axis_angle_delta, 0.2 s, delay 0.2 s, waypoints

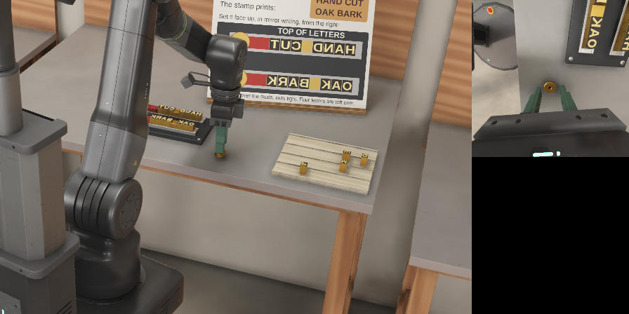R 481 -24 886, 0 0 -100, 93 37 0, 36. Camera -920 -749 1800, 77 38 -52, 48 -88 7

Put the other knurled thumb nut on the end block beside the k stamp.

position: -0.1 0.0 -1.2
